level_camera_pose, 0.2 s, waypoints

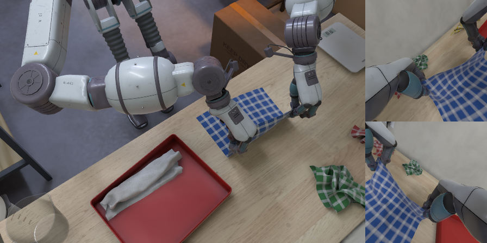R 158 850 422, 2 100 -1, 65 -2 -76, 0, tips 18 52 153, 30 62 155, 4 60 154. L 355 851 531, 1 100 -2, -38 2 93, 0, tips 18 -54 153, 31 -63 155, 6 -64 156. Base. Camera 1790, 0 87 50, 100 0 0
R540713356502600499565498424000t500500500i500500500m500500500 L589713383501600498462502593000t500500500i500500500m500500500 B500500500

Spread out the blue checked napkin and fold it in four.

R537712360505600494564492424000t508533485i499476489m503490495 L586712387505600493463508593000t508465484i497524489m501514492
